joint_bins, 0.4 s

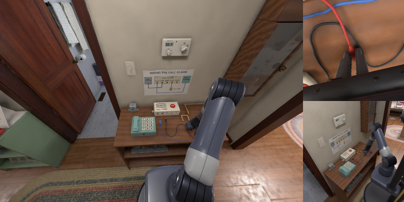R joints 30 55 99 23 18 -54, 457 -197 17, 21 2 -98, -5 100 1, 12. Torso joints 534. Base. Head -3 44. Camera 23 149 788, 72 -4 -69, -5 -100 0

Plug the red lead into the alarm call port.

120 117 128 111 136 155 1 128 128 128 128 128 128
